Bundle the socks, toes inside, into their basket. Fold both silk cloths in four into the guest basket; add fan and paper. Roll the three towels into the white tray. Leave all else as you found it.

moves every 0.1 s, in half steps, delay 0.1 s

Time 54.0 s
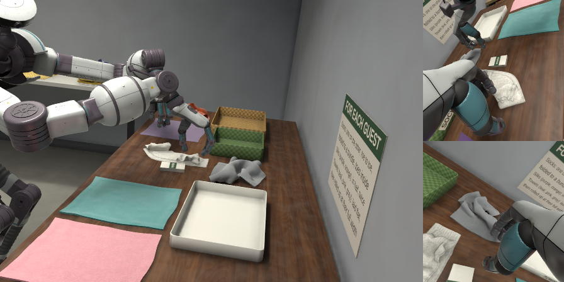C521 R499630578503600500598497479050t521523653i530593654m506593654e380601517 L457626642495600508441490580060t521483653i530402655m506402654e399607753

L488494544493492498500e465496550
L487494545494492495500
L488492547494492495500
L487494545494492495500
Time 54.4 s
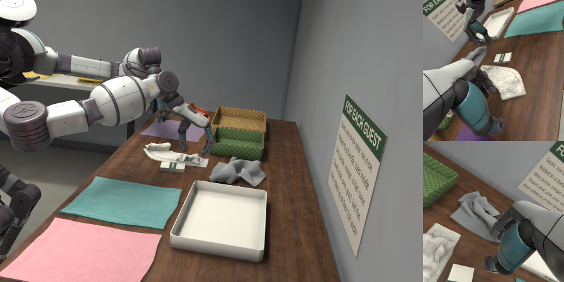C521 R499630578503600500598497479050t521523653i530593654m506593654e380601517 L454624652498600503436497577060t521483653i530402655m506402654e390606766

L490494543495492496500
L493496528
hold
L502502499500500500500
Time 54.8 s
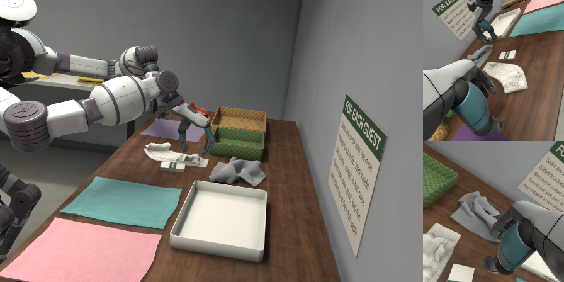C521 R499630578503600500598497479050t521523653i530593654m506593654e380601517 L452623658500600500433500575060t521483653i530402655m506402654e385606772

L502502499
hold
R497498500 L502500499t500498500i500502500m500502500
R485496487498496501500 L513502487500494500500t500495500i500505500m500505500
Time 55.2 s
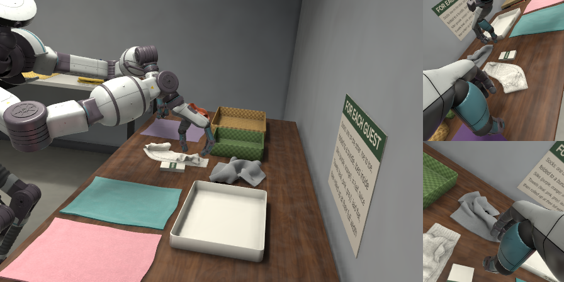C521 R499630578503600500598497479050t521523653i530593654m506593654e380601516 L453623658500600500433500575060t521482653i530402655m506402654e385606772

R471494472500492503500 L527506477500488500500t500495500i500505500
R462492464501488502500 L534508469500486500500t500495500i500505500m500505500
R460490465501488502500 L536506468500486500500t500501500i500501500m501500500
R460490465501488502500 L535506470500486500500t500493499i500505499m500502499
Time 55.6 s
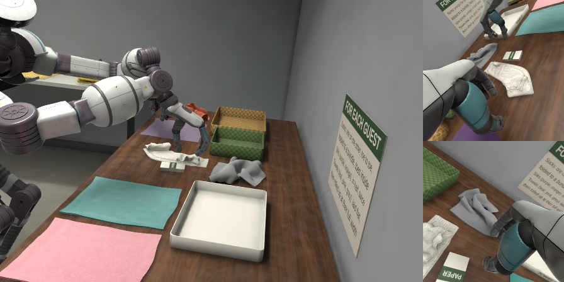C521 R492629572502600500599498486050t521523653i530593654m506593654e374602509 L459624652499600500427500568049t522477653i530408655m506407654e390608765

R462490466500488503500 L535508470500484500500t499500500i500501500m500501500
R462492466500488503500 L535508470502484499500t500498500i500502500m500501500e526498468
R462492466500488503500 L534508469500486497500t501491499i500506499m500504500
R460490465502490503500 L534506469500486497500t500500501i500499500m500501500
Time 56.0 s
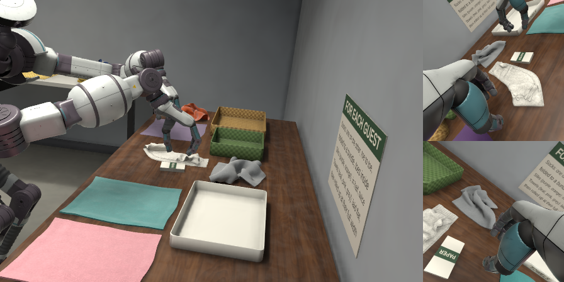C521 R484627565501600499600499495050t521523653i530593654m506593654e366602501 L466626646499600500420499560044t521474653i530411654m506409654e395608758

R460490465502490503500 L534508469499486498500t500501500
R464492472501490502500e463490465 L534510466499484498500
R464496480501492502500 L532514463500484497500t500502500
R465496484501494502500 L530516460500484497500
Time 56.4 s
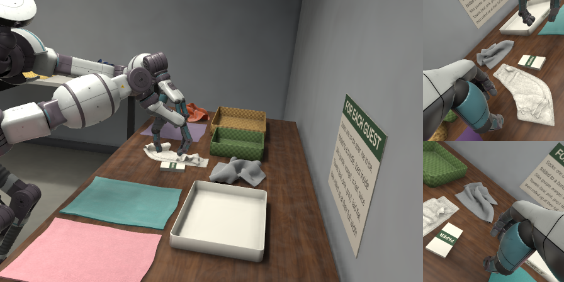C521 R477625560501600500600499501050t521523653i530593654m506593654e360601495 L472628640500600499415500552045t521475653i530409655m506409654e399609752

R465496484500494500500 L530516457500484497500
R465496484500494500500 L530518457500484497500
R465496484500494503500 L530518457500484497500
R465496484500494503500 L530516460499484498500
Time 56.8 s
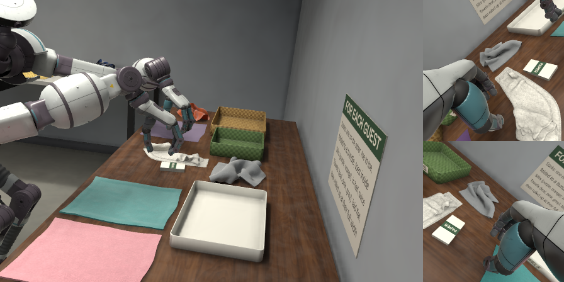C521 R469624556500600500600500505050t521523653i530593654m506593654e352600489 L479631631501600499409501541046t521475653i530409655m506409654e405611740

R465496484 L530516460499484498500e520500454
R465496484500496500500 L530516460500484497500
R465494484500494500500 L530516457500484497500
R465496484501494502500 L530516457500484497500
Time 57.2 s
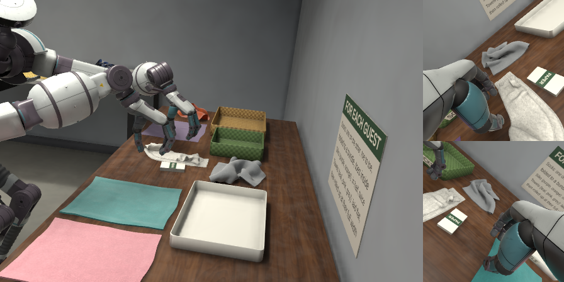C521 R461623553501600499600500509050t521523653i530593654m506593654e346600485 L485635622501600499405502530046t521475653i530409655m506409654e409611730

R466496486501494502500 L531518458500484497500
R475498487501494502500 L530524460500484497500
R481498489500492500500 L529532463499486498500
R486500491500492500500 L529538463500488500500
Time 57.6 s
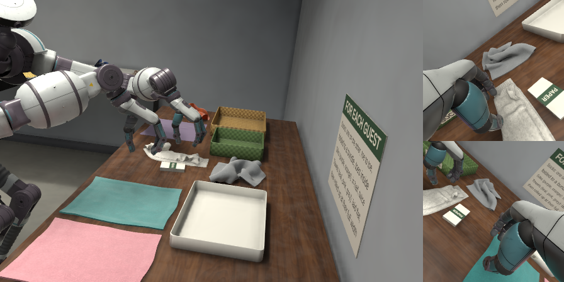C521 R456623550500600500599500514050t521523653i530593654m506593654e340600482 L492639614502600499402502520046t521475653i530409655m506409654e412613719

R487500490500492500500 L527536467502488499500
L516522475
hold
L500500500499500498500
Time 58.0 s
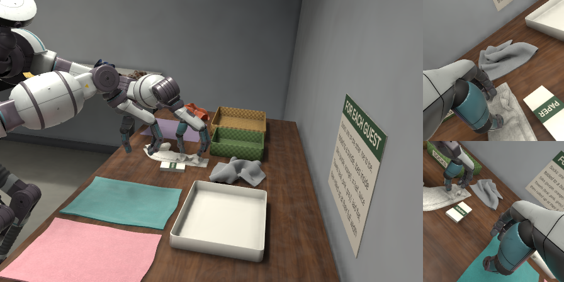C521 R454623549500600500599500517050t521523653i530593654m506593654e338599480 L495644609502600500401502514046t521475653i530409655m506409654e413615712

L500500503
R500500500
hold
R500502497
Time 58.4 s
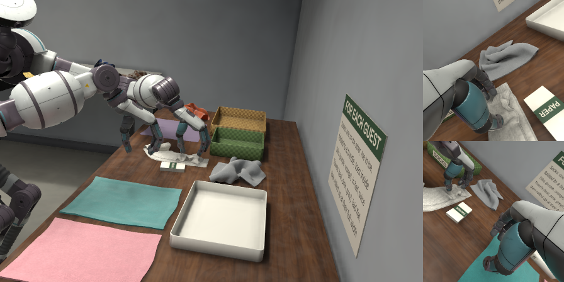C521 R454623549500600500599500517050t521523653i530593654m506593654e338599480 L495644609502600499401503514046t521475653i530409655m506409654e413615712

hold
hold
hold
L500510500e500498503
R499500498 L500520500
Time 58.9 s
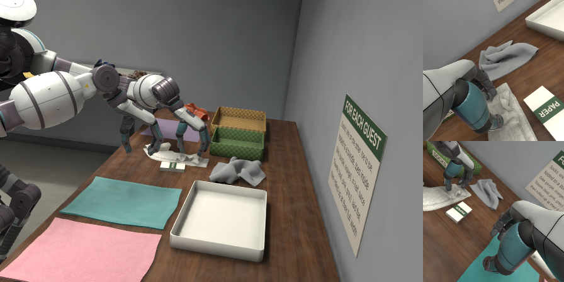C521 R454623549500600500599500517050t521523653i530593654m506593654e338599480 L495644609503600499401503514046t521475653i530409655m506409654e413615712

L500524500
L500524500
L500518500
L500512500
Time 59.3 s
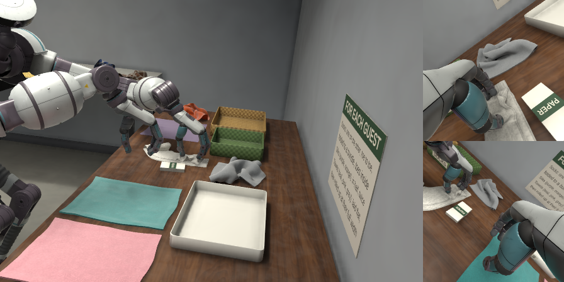C521 R454623548500600500599500517050t521523653i530593654m506593654e338599480 L495649609502600500401502514046t521475653i530409655m506409654e412617713

L500508500
L500508500
hold
Lm500499500
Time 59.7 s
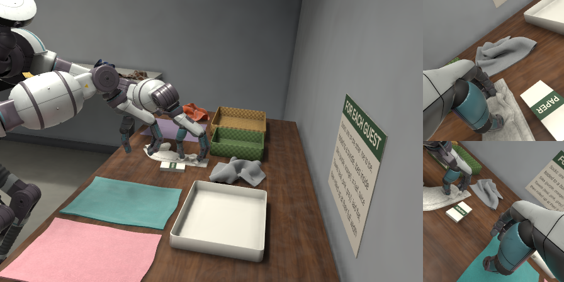C521 R454623548500600500599500517050t521523653i530593654m506593654e338599480 L495650609503600499401503514046t521475653i530409655m506409654e412617713

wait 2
Lt500496500i500503500m500503500
L500506500t500495500i500505500m500504500
L498506501
L496506501t500496500i500505500m500504500
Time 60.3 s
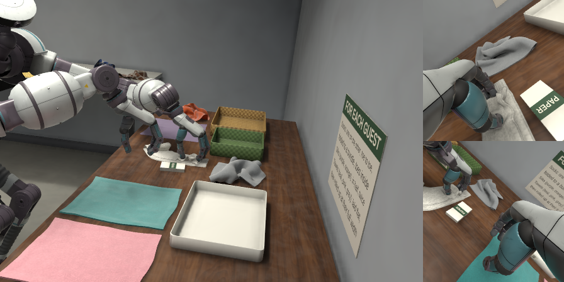C521 R454623548500600500599500517050t521523653i530593654m506593654e338599480 L495650609502600499401503514039t521472653i530413655m506412654e412617713

L496506501t500496500i500505500m500504500
L496506501t500496500i500505500m500504500
L494506502t500496500i500505500m500504500
L494506502t500495500i500505500m500504500
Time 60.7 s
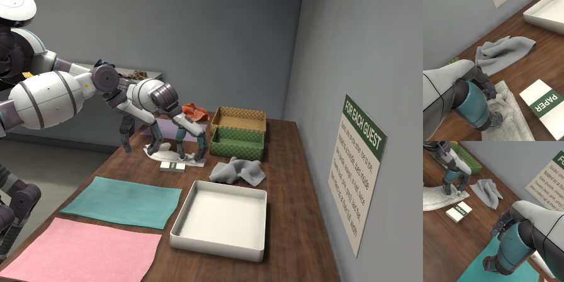C521 R454623548500600500599500517050t521523653i530593654m506593654e338599480 L494650609503600499401503514031t521468653i530418655m506417654e412618713

L494506502i500505500m500504500
L494506502t500496500i500506500m500504500
L494506502t500496500i500506500m500504501
L493506500t500496500i500506500m500504501
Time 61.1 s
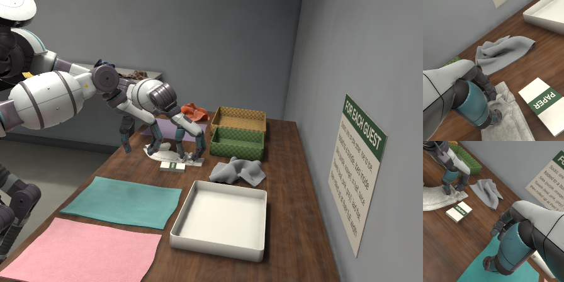C521 R454623548500600500599500517050t521523653i530593654m506593654e338599480 L493650609503600499401503514023t522464653i530422655m506421654e411618714

Lt500495500i500507499m500505500
L493506500t500495500i500508499m500506499
L493506500t500495500m500506500
L493506500t500494500i500507500m500505500
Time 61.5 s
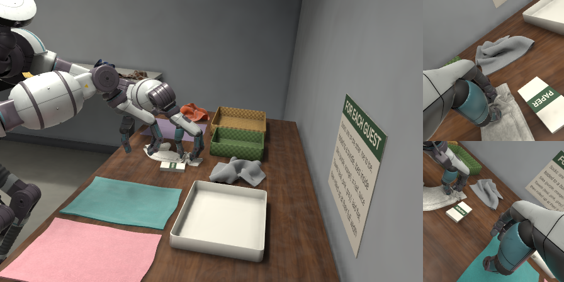C521 R454623548500600500599500517050t521523653i530593654m506593654e338599480 L492650610503600499401503514011t522459654i530429655m506427654e411618715

L493506500t500495500i500506500m500505500
Lt500494499i500507499m500506499
L496508501t500494499i500509498m500506499
Lt500498500i500504499m500506500
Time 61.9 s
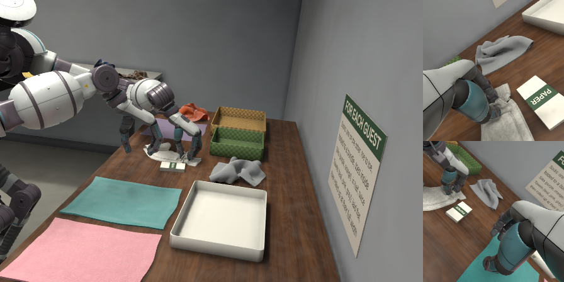C521 R454623548500600500599500517050t521523653i530593654m506593654e338599480 L491650610503600499401503514004t522456654i530432656m506432655e411619715

Lm500506500
Lm500506499
Lt500489497i499509497m500503498
Lt502477493i499517494m501506496
Lt503466487i498524490m501510494
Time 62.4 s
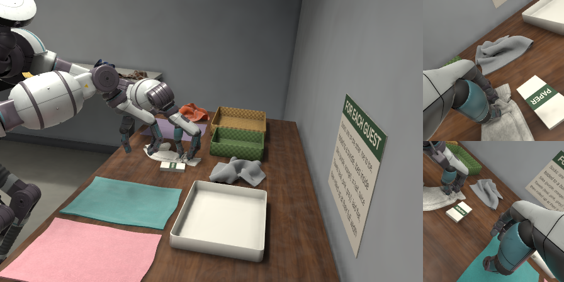C521 R454623548500600500599500517050t521523653i530593654m506593654e338599480 L491650610503600499401503514003t521457654i530433656m505435655e411619715

Lt504464485i498525489m501511494
Lm501512494
hold
L500506500
L498494501501502502500
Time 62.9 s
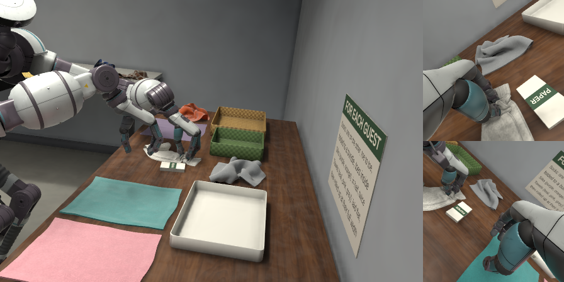C521 R454623548500600500599500517050t521523653i530593654m506593654e338599480 L491650610503600499401503514001t522456654i530435656m506435655e411619715

L495476504501504502500i498525489e505482506
L492462506501508502500e505476514
Re499494498 L487454510500512503500e502476519
L481454512500516503500t504464485e500480523
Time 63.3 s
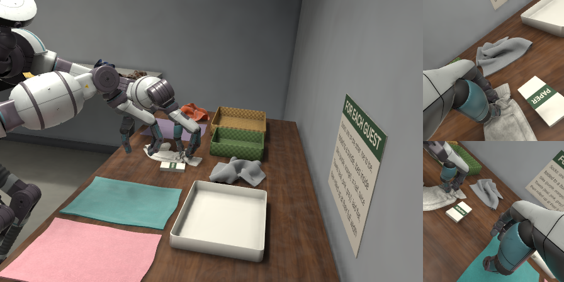C521 R454623548500600500599500517050t521523653i530593654m506593654e338599480 L489645611502600500402502518001t522456654i530435656m506435655e412615717

L478456517501518504500e497480530
L479466516501520504500
L483474513501518504500
L484482512501516504500
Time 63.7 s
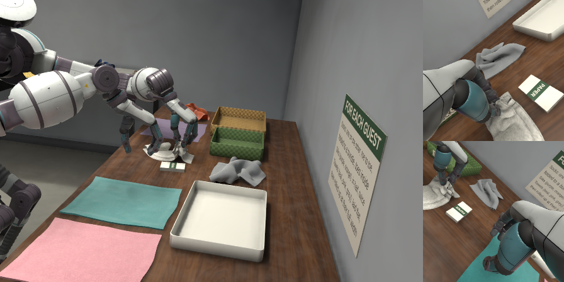C521 R454623549500600500599500517050t521523653i530593654m506593654e338599480 L486638613500600500404500529001t522456654i530435656m506435655e411612721

L483482511501514504500
L484484512501514504500
L483486513501516504500
L481488515501516504500
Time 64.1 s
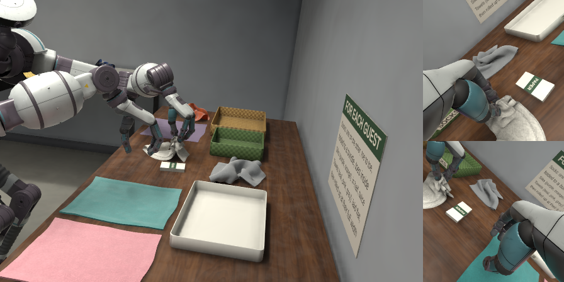C521 R454623548500600500599500517050t521523653i530593654m506593654e338599480 L482634616497600501409497540000t522456654i530435656m506435655e411610726

L480486513501516504500
L483488513502518503500
L481490515502518503500
L481492515501518504500
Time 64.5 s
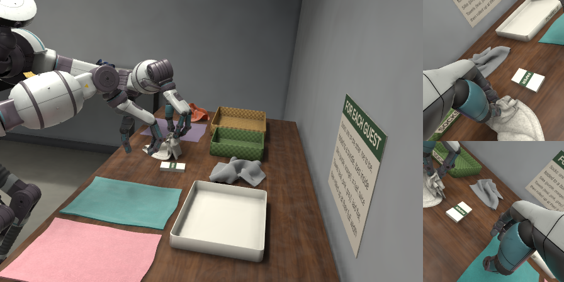C521 R454623548500600500599500517050t521523653i530593654m506593654e338599480 L478631618496600503413495550000t522456654i530435656m506436655e410610729

L480492513501518504500
L487494510e497490515
L494498505501506502500
hold
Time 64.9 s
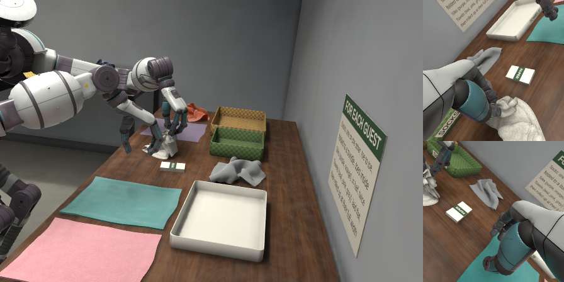C521 R454623549500600500599500517050t521523653i530593654m506593654e338599480 L474630621494600504420493559000t523456654i530435656m506436655e409608733

hold
hold
hold
hold
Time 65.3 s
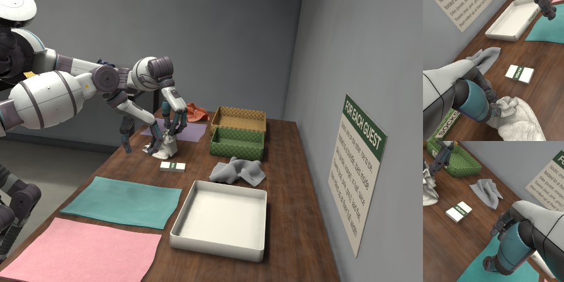C521 R454623548500600500599500517050t521523653i530593654m506593654e338599480 L474630621494600505420492560000t523456654i530435656m506436655e409608733

hold
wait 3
L490500500500506500500
L477502500500512500500
L471504502500516500500
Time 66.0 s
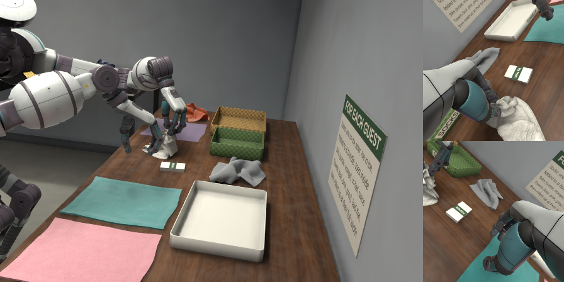C521 R454623548500600500599500517050t521523653i530593654m506593654e338599480 L472630621494600505423492563000t523456654i530435656m506436655e408608734

L471504502500516500500
L473504501501518502500
L473504501501518502500
L472504499500516503500
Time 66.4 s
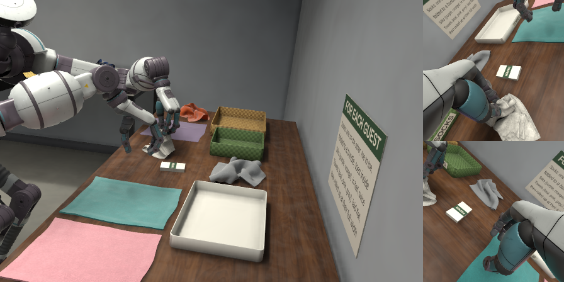C521 R454623548500600500599500517050t521523653i530593654m506593654e338599480 L466631622495600506431492572000t523456654i530435656m506436655e407610736

L472504503500516503500
L480506510500516500500
L486508518500516500500
L489510521500516500500
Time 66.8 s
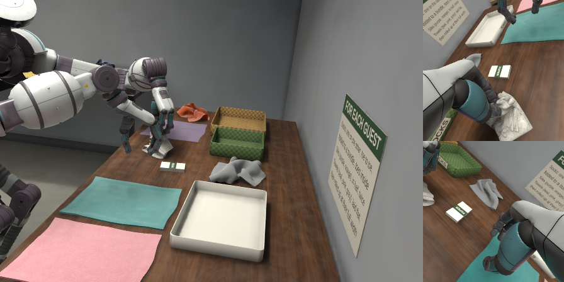C521 R454623548500600500599500517050t521523653i530593654m506593654e338599480 L462632623495600507440492579000t523456654i530435656m506436655e405611739

L490510523498516501500
L491510522498516501500
L491510522501516502500
L490512520501514502500
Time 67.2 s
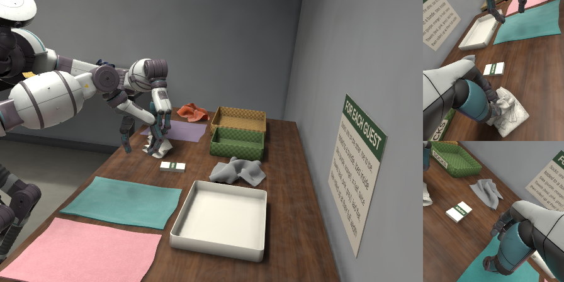C521 R454623548500600500599500517050t521523653i530593654m506593654e338599480 L460634628496600507449492586000t524456654i530435656m506436655e403612743

L490514520500510500500
L490516520500508500500
L491516522500508500500e489500521
L490514520501508502500
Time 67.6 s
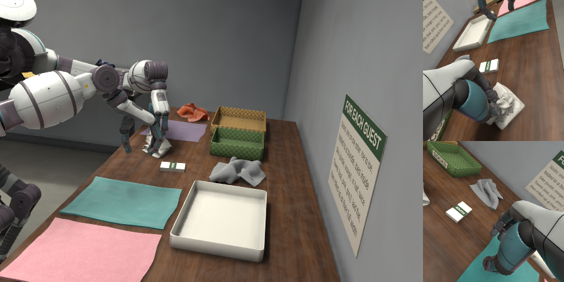C521 R454623548500600500599500517050t521523653i530593654m506593654e338599480 L458637632496600508454491588000t524456654i530435656m507436655e401614746

L490516520501508502500
L492518519
L493522520
L492522519
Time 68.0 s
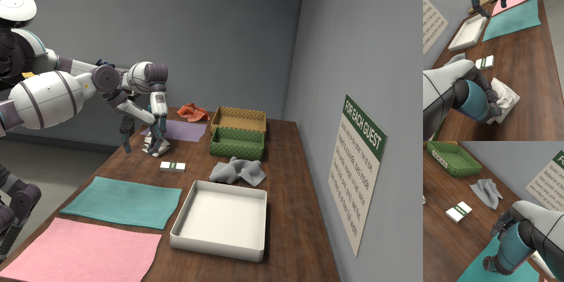C521 R454623548500600500599500517050t521523653i530593654m506593654e338599480 L456641636496600508458491590000t524456654i530435656m507436655e398615751

L492522516
L494512509
hold
hold
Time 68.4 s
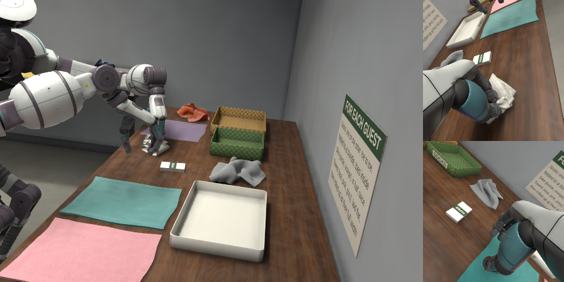C521 R454623549500600500599500517050t521523653i530593654m506593654e338599480 L455643638496600508458491590000t524456654i530435656m507436655e396616753

hold
L496502498
L492504496
L488504494
L486502495
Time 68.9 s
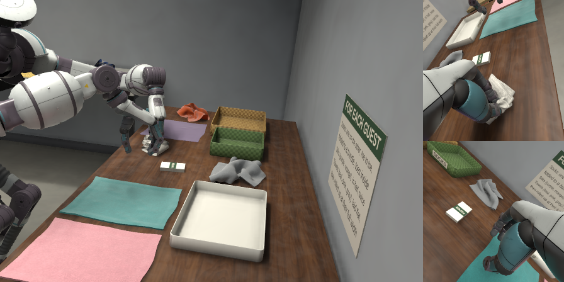C521 R454623548500600500599500517050t521523653i530593654m506593654e338599480 L454644638496600508458491590000t524456654i530435656m507436655e396616753

L485502494
L488504494
L494506495
L499508496
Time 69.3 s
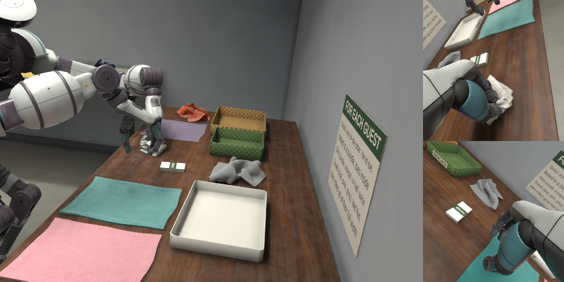C521 R454623548500600500599500517050t521523653i530593654m506593654e338599480 L451644637496600508458491590000t524456654i530435656m507437655e396617754

L501508494
L502508496
hold
L502504499
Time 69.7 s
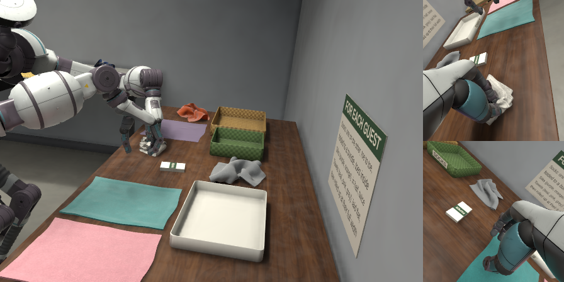C521 R454623548500600500599500517050t521523653i530593654m506593654e338599480 L452646636496600508458491590000t524456654i530435656m507437654e396618753

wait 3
L500498500
Lt500475490i499514494m500503497
L500498500t498497496i500495498m499489499
Lt498512499i500482499m499484500
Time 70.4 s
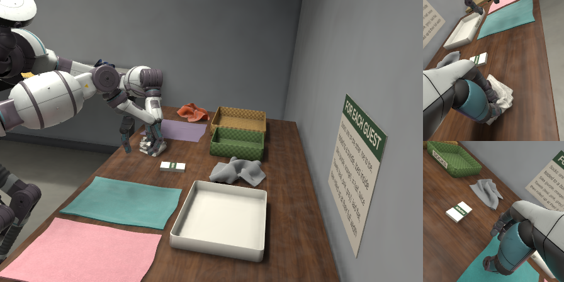C521 R454623548500600500599500517050t521523653i530593654m506593654e338599480 L452646636496600508458491590001t524455654i530433656m506434654e396618753

Lt497515500i499480499m500485500
Lt498517501i499481499m500481501
Lt499507500i499487499m500485500
Lt500501500i500492499m500487500
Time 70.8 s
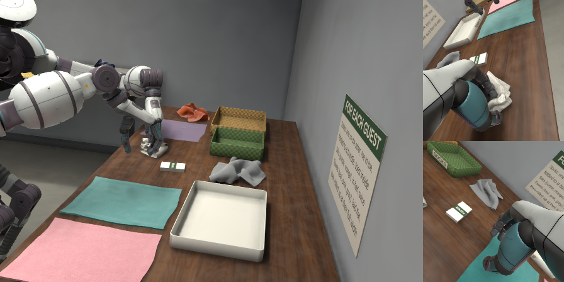C521 R454623548500600500599500517050t521523653i530593654m506593654e338599480 L452645636496600508458491590035t521470653i529414654m506416654e396617753

Li500496500m500493501
Li500499500m500497501
Li500502501m500500501
Li500503501m500502501
Li500504501m500503501
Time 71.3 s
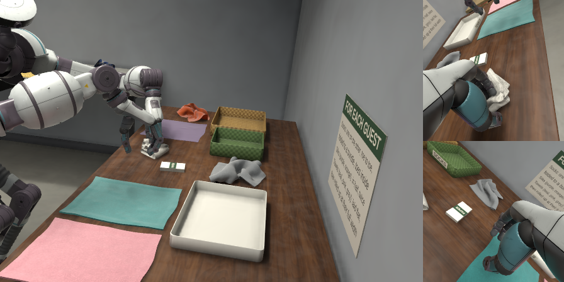C521 R454623548500600500599500517050t521523653i530593654m506593654e338599480 L452645636496600508458491590041t521470653i529409654m506408654e396618753

Li500504501m500503501
Li501504501m500503501
Li501503500m500503500
hold
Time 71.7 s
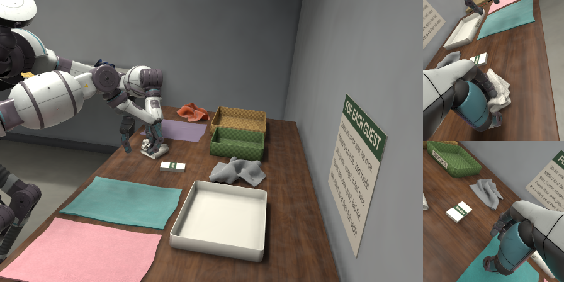C521 R454623548500600500599500517050t521523653i530593654m506593654e338599480 L452645636496600508458491590036t521469653i530414655m506413655e396618753

L500500500t500501500m500501500
L500488500t500505500i500495500m500496500
L500474500t500508500i500491500m500491500
L500464500t500511500i500489500m500486499
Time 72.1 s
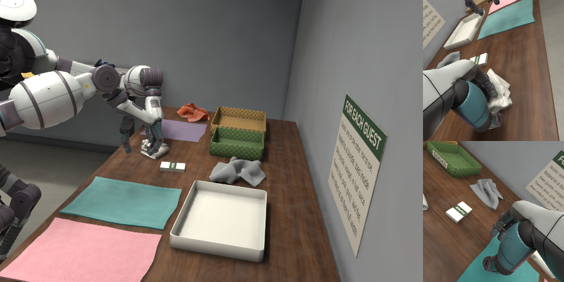C521 R454623548500600500599500517050t521523653i530593654m506593654e338599480 L452644636496600508458491590039t521472653i530413655m506412655e396617753

L500464500t500511500i500488500m500487500
L503468500497492500500t500512500i499489500m500489500
L505472504495480496500t500512500i499489500m500491500e495486514
L506476505495474496500t500512500i500489500m500491500
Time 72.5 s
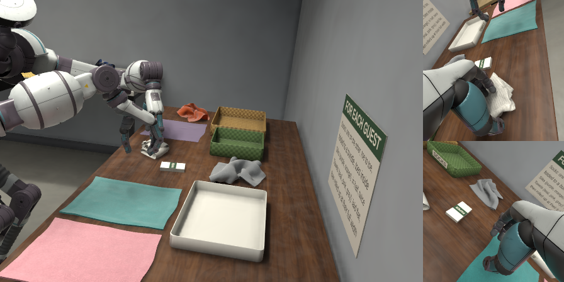C521 R454623548500600500599500517050t521523653i530593654m506593654e338599480 L452637636496600506452493588071t521487653i530397655m506396655e397614753

L506478505495474496500t501511500i500489500m500490500
L505480504495474496500t501511500i500488500m500489500
L506480505496472495500t500511500i500489500m500489500
L505478504496472495500t500510500i500491500m500490500
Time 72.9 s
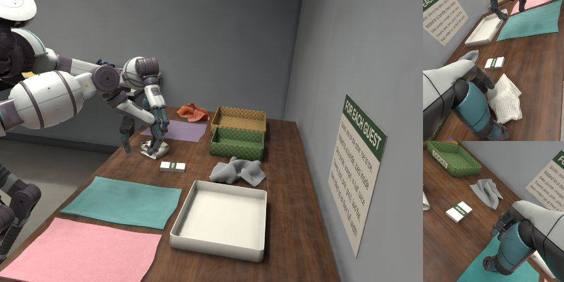C521 R454623548500600500599500517050t521523653i530593654m506593654e338599480 L454632637498600502436497577098t521501654i530382655m506383655e396613755

L505480504495474496500m500494500
L504486502496484498500
hold
hold
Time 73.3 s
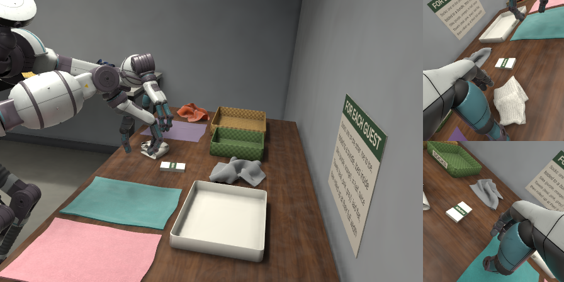C521 R454623548500600500599500517050t521523653i530593654m506593654e338599480 L454629637500600500427500569110t521507653i530377655m506377655e396612756

hold
L503510490t500504499i500496499m500496499
L506518478500502500500t500506499i500493499m500493500
L508524471500504500500
L510522470502504499500t500504499
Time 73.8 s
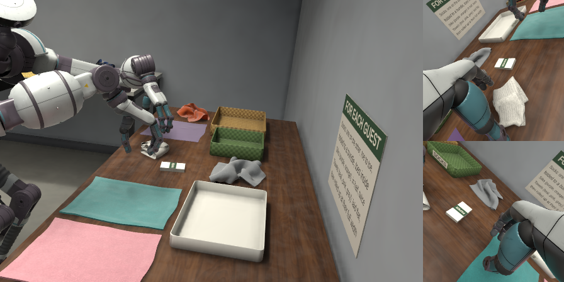C521 R454623549500600500599500517050t521523653i530593654m506593654e338599480 L455631634499600500428500569119t521511652i530372654m506372654e397614753

L508522471502504499500
L509520473500504500500
L508520474500504500500
L508522474
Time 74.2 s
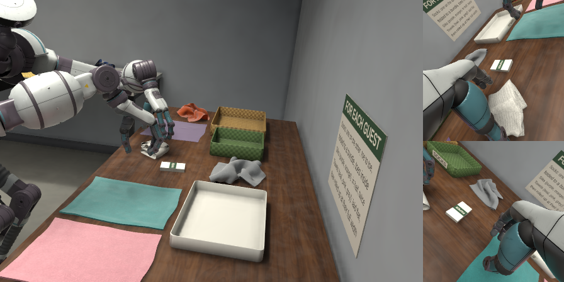C521 R454623548500600500599500517050t521523653i530593654m506593654e338599480 L457636629499600500430499571119t521514652i530370653m506370655e399616748

L504524482500502500500e504504489
L502524493
L501522502
L498524501
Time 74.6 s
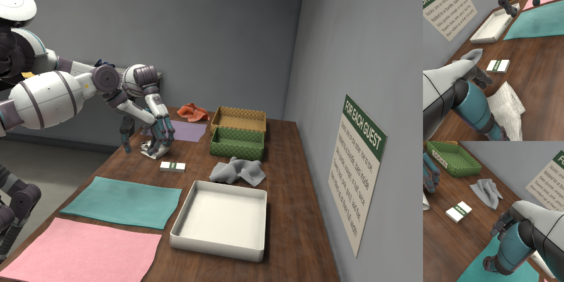C521 R454623548500600500599500517050t521523653i530593654m506593654e338599480 L458640626499600501431499572119t521514652i530370653m506370655e399617747

L500524500
L500526500
L500526500
L500524500
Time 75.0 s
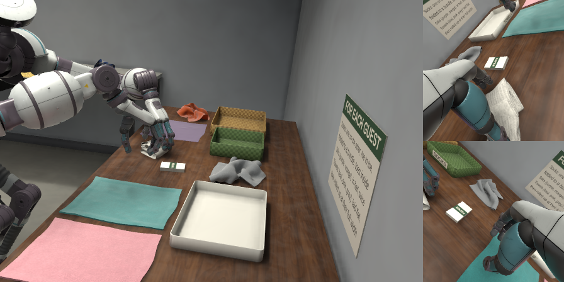C521 R454623548500600500599500517050t521523653i530593654m506593654e338599480 L458646626499600500431499572119t521514652i530370653m506370655e398620747

L500518500
L500514500
L499510498
L500510500
